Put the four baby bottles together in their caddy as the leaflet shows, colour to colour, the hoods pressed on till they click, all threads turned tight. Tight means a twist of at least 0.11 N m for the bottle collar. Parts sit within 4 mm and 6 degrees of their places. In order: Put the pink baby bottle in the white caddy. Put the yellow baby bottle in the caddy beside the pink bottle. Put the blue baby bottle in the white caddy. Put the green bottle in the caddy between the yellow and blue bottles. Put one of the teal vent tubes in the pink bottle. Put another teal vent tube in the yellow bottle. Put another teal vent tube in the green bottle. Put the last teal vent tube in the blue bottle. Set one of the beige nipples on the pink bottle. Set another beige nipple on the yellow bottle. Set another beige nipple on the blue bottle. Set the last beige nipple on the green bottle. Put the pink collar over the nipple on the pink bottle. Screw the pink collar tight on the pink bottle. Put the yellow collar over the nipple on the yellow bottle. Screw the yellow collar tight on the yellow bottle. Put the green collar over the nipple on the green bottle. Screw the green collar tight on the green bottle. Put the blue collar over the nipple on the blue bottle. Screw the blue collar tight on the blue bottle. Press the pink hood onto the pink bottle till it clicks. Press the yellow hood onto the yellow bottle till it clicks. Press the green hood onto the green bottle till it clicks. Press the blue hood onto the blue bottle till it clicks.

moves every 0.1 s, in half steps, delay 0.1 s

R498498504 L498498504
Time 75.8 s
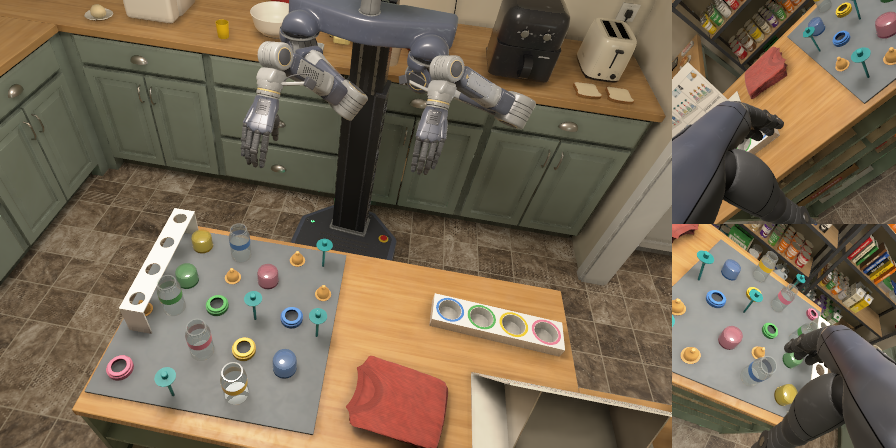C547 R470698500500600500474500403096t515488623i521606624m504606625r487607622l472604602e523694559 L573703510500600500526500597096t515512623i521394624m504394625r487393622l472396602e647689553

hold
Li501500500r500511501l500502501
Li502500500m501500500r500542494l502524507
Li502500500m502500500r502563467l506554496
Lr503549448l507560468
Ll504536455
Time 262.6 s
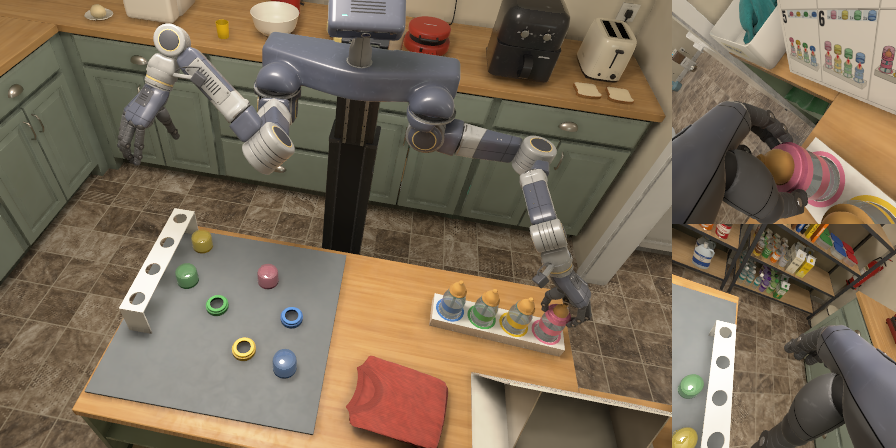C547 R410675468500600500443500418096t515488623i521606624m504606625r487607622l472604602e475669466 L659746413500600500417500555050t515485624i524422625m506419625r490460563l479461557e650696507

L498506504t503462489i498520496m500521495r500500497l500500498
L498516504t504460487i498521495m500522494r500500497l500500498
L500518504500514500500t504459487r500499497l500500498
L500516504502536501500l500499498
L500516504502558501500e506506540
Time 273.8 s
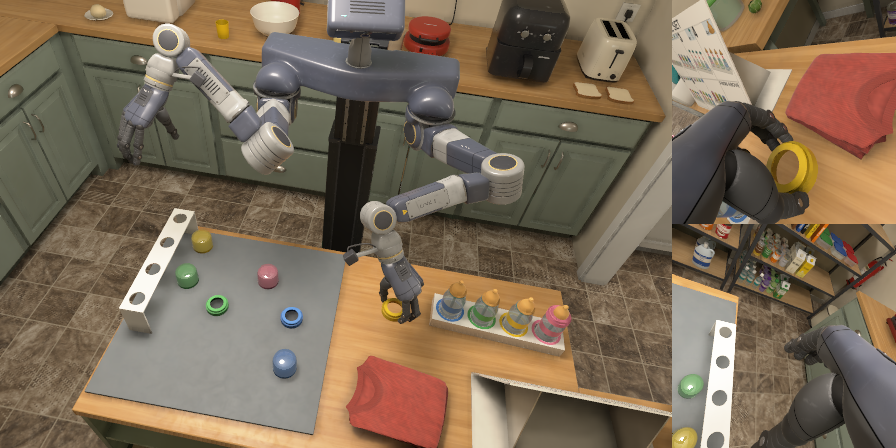C547 R410675468500600500443500418096t515488623i521606624m504606625r487607622l472604602e475669466 L557736407500600499432500573050t515487624i524423625m506422625r490458556l478458551e611672456

L624484517501454498500e565512541
L623484519503454499500e562524542
L624484517500456500500e555524543
L624484517500456500500e551510547
L623484519500458500500e545512547
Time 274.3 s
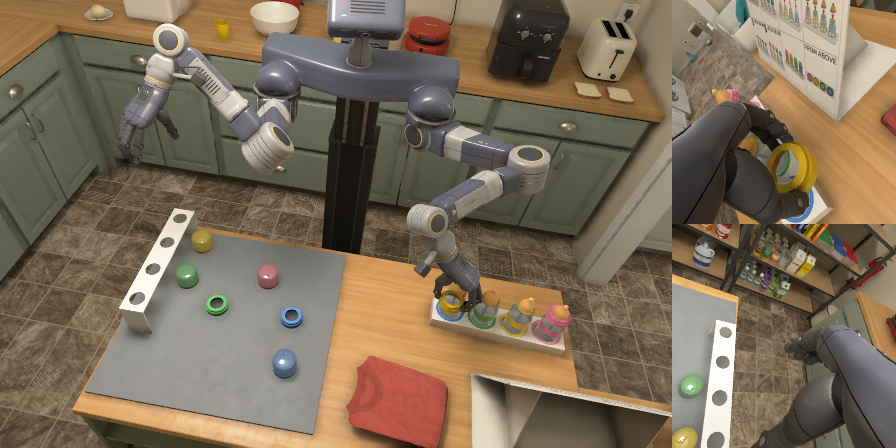C547 R410675468500600500443500418096t515488623i521606624m504606625r487607622l472604602e475669466 L592732411499600499407500537050t515487624i524423625m506422625r490458556l478458551e629675469

L621484518501460498500e540508547
L621486518501460498500e532492545
L620488517501462498500e525482542
L607492516500470500500e521492536
L586498513500476500500e513498524
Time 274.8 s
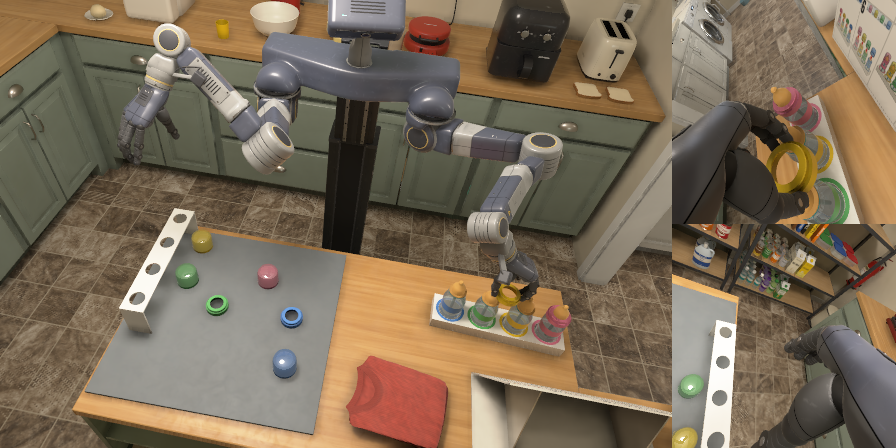C547 R410675468500600500443500418096t515488623i521606624m504606625r487607622l472604602e475669466 L626729416499600500400499499050t515487624i524423625m506422625r490458556l478458551e640674483

L553508509499484497500e506498511
L526514505499492497500e501496503
hold
hold
hold
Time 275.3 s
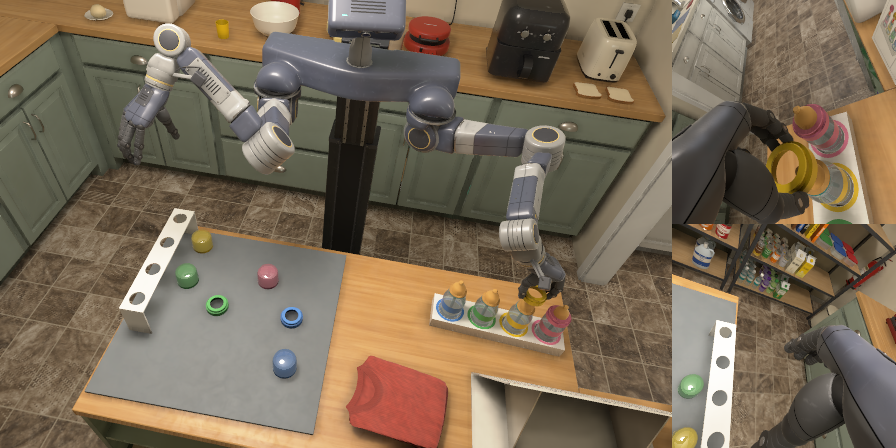C547 R410675468500600500443500418096t515488623i521606624m504606625r487607622l472604602e475669466 L640731418500600500401500485050t515487624i524423625m506422625r490458556l478458551e642673487

L498498504
Lt501468493r500499500
hold
L497498503
L495498502
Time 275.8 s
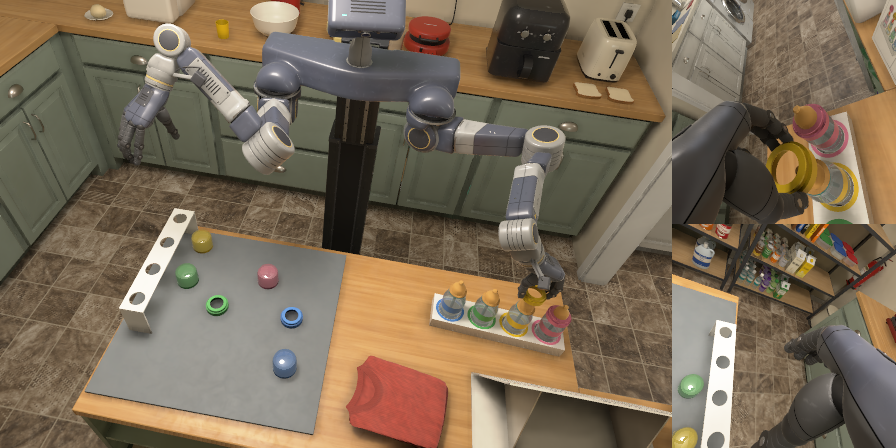C547 R410675468500600500443500418096t515488623i521606624m504606625r487607622l472604602e475669466 L640731418500600500401500486050t515487624i524423625m506422625r490457556l478458551e642673487

hold
hold
hold
L499512502
L499528502
L499538502
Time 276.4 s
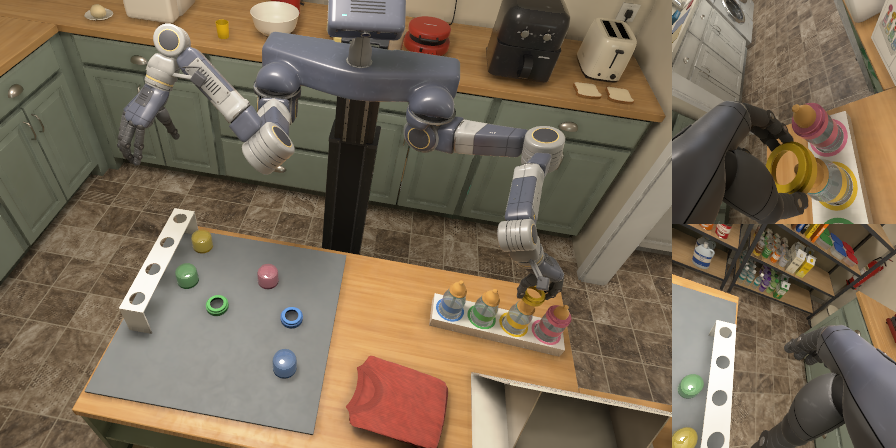C547 R410675468500600500443500418096t515488623i521606624m504606625r487607622l472604602e475669466 L639732418500600500401500486050t514487624i524423625m506422625r490457556l478458551e642674486

L499538502
L498530504t503467493
L498518504
L498508504
hold
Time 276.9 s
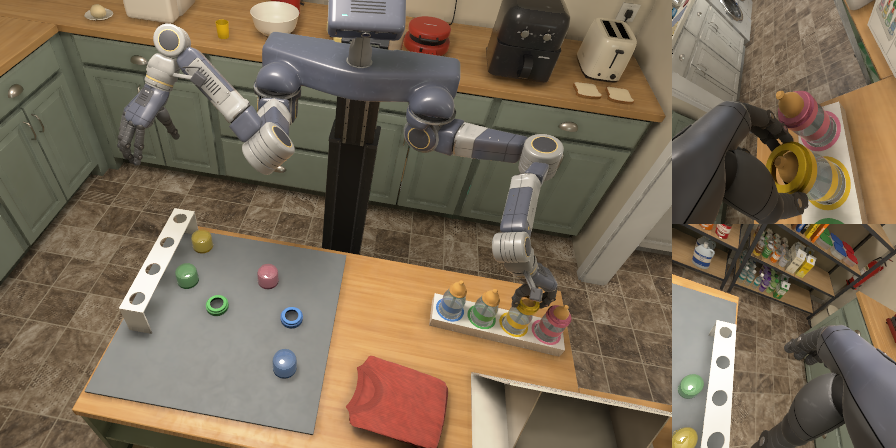C547 R410675468500600500443500418096t515488623i521606624m504606625r487607622l472604602e475669466 L639741418500600500401500486050t515487624i524423625m506422625r490457556l478458551e642680486

hold
hold
L505498502497498516500e506498511
L512498503496498529500
L514500504496500529500
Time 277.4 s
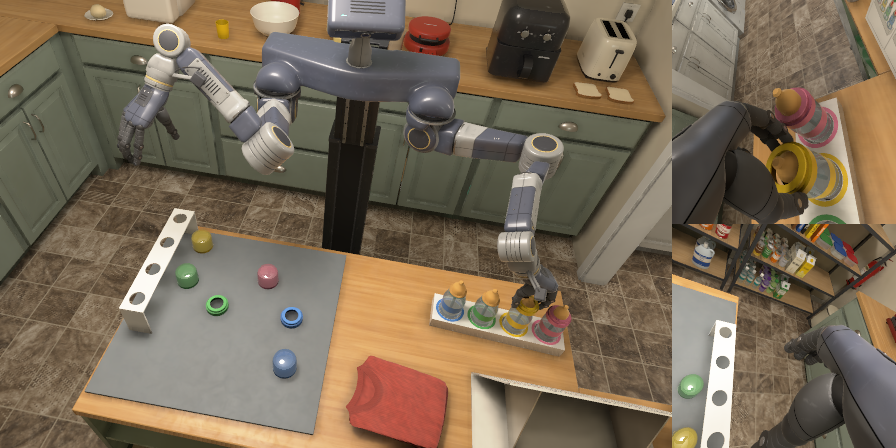C547 R410675468500600500443500418096t515488623i521606624m504606625r487607622l472604602e475669466 L640741418492600499401492485050t514487624i524423625m506422625r490457556l478458551e643680487

L507506503497502521500
L497506503499500511500
L488504501499500502500
L487504500501500489500
L491500500502500477500
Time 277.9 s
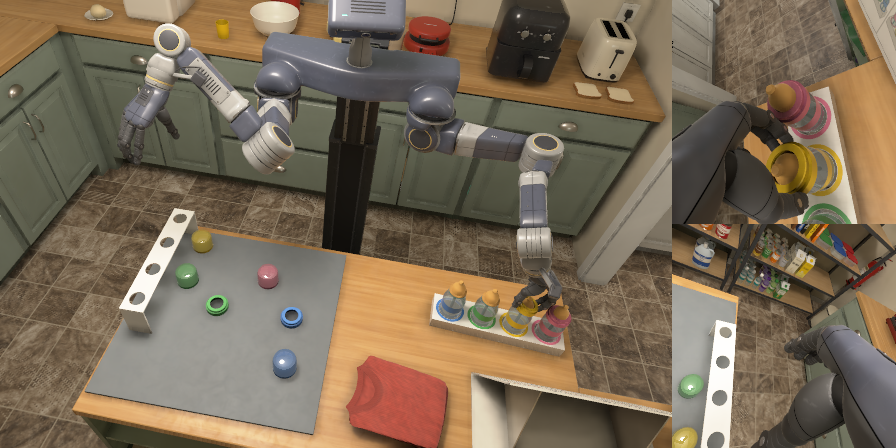C547 R410675468500600500443500418096t515488623i521606624m504606625r487607622l472604602e475669466 L639743417482598497403482486050t515487624i524423625m506422625r490457556l478458551e645682490

L495500502503500473500t504467492
L495500502504500477500
L497502503502500486500
L498502504501500492500
hold
